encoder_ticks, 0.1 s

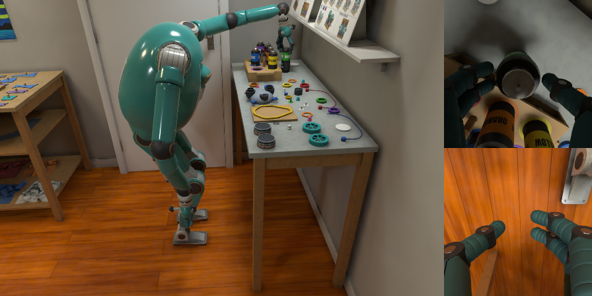R joints 8 35 -61 64 4 -28 -25, 41 -310 314, -1 -1 -100, -1 100 -1, 30, tips 0 -24 145, 12 23 147, -12 23 147. L joints 95 71 -55 60 81 -92 130, 638 460 950, 16 8 -98, 50 -86 1, 56, tips 0 37 145, 12 -36 147, -12 -36 146. Torso joints 412. Base. Camera 221 -1458 1435, 0 86 -51, 100 -3 -4
2135,2449,1351,2780,2096,1732,1762,30,0,-24,145,12,23,147,-12,23,147,3128,2861,1417,2727,2966,1002,3522,56,0,37,145,12,-36,147,-12,-36,146,412,0,0,2048

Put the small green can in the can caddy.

2135,2449,1351,2780,2096,1733,1763,29,0,-24,146,12,23,147,-12,23,147,3130,2860,1416,2725,2963,1003,3520,47,0,32,145,12,-31,147,-12,-31,146,412,0,0,2048
